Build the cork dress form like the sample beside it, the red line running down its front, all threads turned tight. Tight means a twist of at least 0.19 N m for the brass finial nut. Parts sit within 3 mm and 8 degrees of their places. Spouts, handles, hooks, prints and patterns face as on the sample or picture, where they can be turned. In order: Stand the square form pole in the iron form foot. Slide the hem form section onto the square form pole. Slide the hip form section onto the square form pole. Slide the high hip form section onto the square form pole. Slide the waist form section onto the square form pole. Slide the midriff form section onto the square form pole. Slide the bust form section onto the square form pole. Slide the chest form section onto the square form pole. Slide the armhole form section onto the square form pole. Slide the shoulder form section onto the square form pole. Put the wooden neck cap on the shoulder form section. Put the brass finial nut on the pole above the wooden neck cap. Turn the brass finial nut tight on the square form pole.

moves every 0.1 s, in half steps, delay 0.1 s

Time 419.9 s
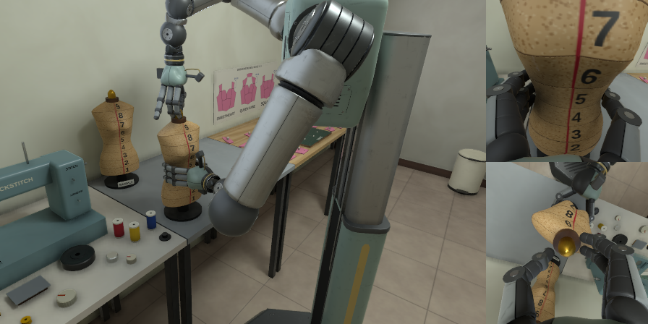C524 R448573507500600499478499402041t500470644i523529646m500528647r477596635e485478565 L452622504431504572572500569100t500562645i523440647m500445648r477440647e500588385

Rr500504496
Rr500503497
Rr500503497
Rr500503498
hold
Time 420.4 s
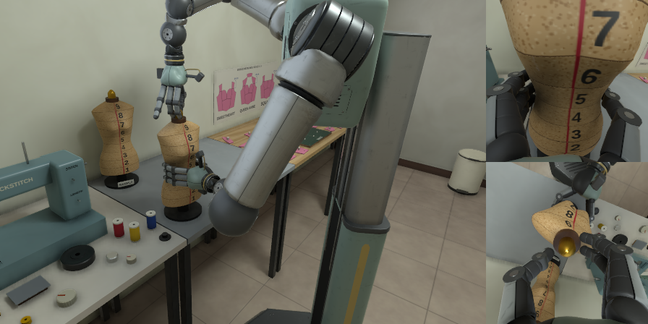C524 R448573507500600499478499402041t500470644i523528647m500528647r477600632e485478565 L452622504431504572572500569100t500562645i523440647m500445648r477440647e500588385

Rr500503497
Rr500502498
hold
hold
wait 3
R503480499t500496501i500504500m500504500e504484495 Lt500482502i500511501m500507501r500510501
